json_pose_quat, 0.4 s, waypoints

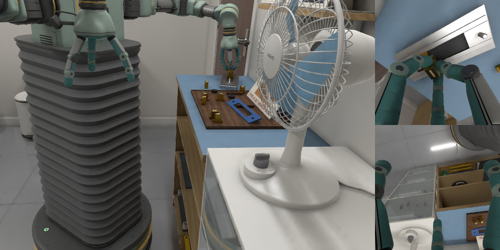R 384 -239 199, 0 0 -100, 0 100 0, 142, tips 0 -82 147, 71 41 147, -71 41 147. L 359 576 78, 12 8 -99, 42 -91 -2, 11, tips 0 5 145, 16 -8 148, -17 -8 148. Base. Camera 950 -710 391, -49 77 -41, 83 55 5
{"right": {"position": [0.384, -0.239, 0.199], "rotation": [0.001, 0.000, -1.000, 0.000], "gripper": 0.142, "thumb": [0.000, -0.082, 0.147], "index": [0.071, 0.041, 0.147], "middle": [-0.071, 0.041, 0.147]}, "left": {"position": [0.359, 0.576, 0.078], "rotation": [0.025, -0.974, -0.215, -0.064], "gripper": 0.011, "thumb": [0.000, 0.005, 0.145], "index": [0.016, -0.008, 0.148], "middle": [-0.017, -0.008, 0.148]}, "base": [0.000, 0.000, 0.000]}

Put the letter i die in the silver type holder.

{"left": {"position": [0.362, 0.577, 0.075], "rotation": [0.027, -0.975, -0.209, -0.068], "gripper": 0.001, "thumb": [0.000, 0.001, 0.143], "index": [-0.002, -0.003, 0.140], "middle": [0.000, -0.003, 0.140]}}
